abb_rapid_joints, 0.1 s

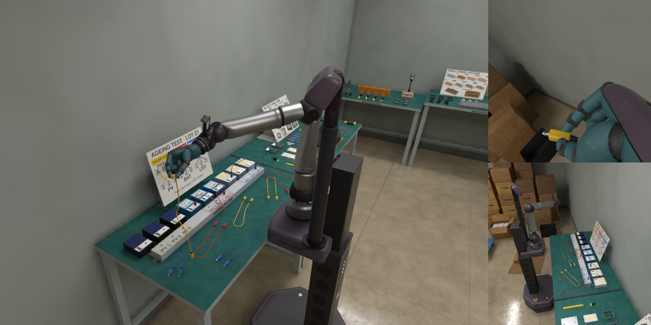R joints 25 3 68 98 68 35 -4, 331 461 524, -43 80 -41, 88 48 0, 0, tips 16 38 124, 17 59 126, 6 45 62, -10 43 56, -22 42 51. Torso joints 687. Base. Camera -328 1086 1040, 47 -75 -47, -85 -53 0
MoveAbsJ [24.8,2.5,68.4,98.4,68.2,35.0,-4.4], vmax, fine, tool0;
g_MoveTo 0.0;
Set_thumb [15.7,37.7,123.9];
Set_index [16.7,59.2,125.5];
Set_middle [6.4,44.9,62.0];
Set_ring [-10.1,43.4,55.7];
Set_little [-22.1,41.6,50.8];
Set_torso [686.6];
Set_base [0.0,0.0,0.0];

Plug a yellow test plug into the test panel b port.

Set_thumb [17.7,51.8,119.9];
Set_index [18.6,44.6,120.0];
Set_middle [6.3,45.0,62.0];
Set_ring [-10.3,43.6,55.5];
Set_little [-21.7,41.6,50.8];
Set_base [0.0,-0.1,0.0];
